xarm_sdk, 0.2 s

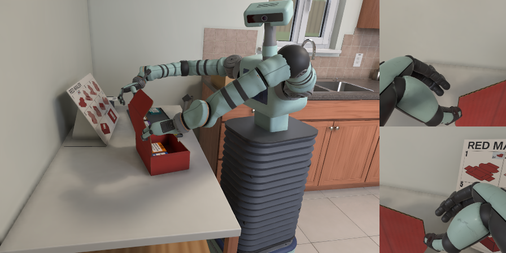R 644 -206 1005, 13 75 -64, 99 -17 0, 28, tips 13 19 104, 18 60 105, 3 60 105. L 645 200 1007, 14 -76 -64, -98 -18 0, 28, tips 13 -19 104, 17 -60 105, 3 -60 105. Base. Camera 860 999 1359, -38 -85 -36, -92 39 5
right.set_servo_cartesian([644.2, -205.6, 1005.3, 179.9, -49.9, 80.2])
right.set_gripper_position(298)
right.move_thumb(12.8, 18.7, 104.0)
right.move_index(17.8, 59.7, 105.2)
right.move_middle(3.5, 59.5, 104.9)
left.set_servo_cartesian([644.6, 200.4, 1006.6, -179.6, -50.2, -80.1])
left.set_gripper_position(299)
left.move_thumb(12.8, -18.8, 104.4)
left.move_index(17.4, -59.7, 105.1)
left.move_middle(3.2, -59.8, 105.0)
base.move(0.0, 0.0, 0.0)

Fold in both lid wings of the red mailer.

right.set_servo_cartesian([644.0, -201.4, 1002.2, 180.0, -49.9, 80.2])
right.set_gripper_position(303)
right.move_thumb(12.5, 18.2, 104.3)
right.move_index(17.7, 59.9, 105.2)
right.move_middle(3.5, 60.1, 104.9)
left.set_servo_cartesian([644.3, 196.5, 1003.2, -179.7, -50.2, -80.1])
left.move_thumb(12.9, -19.1, 104.4)
left.move_index(17.5, -59.5, 105.1)
left.move_middle(3.2, -60.1, 105.0)
base.move(0.0, -0.1, 0.0)
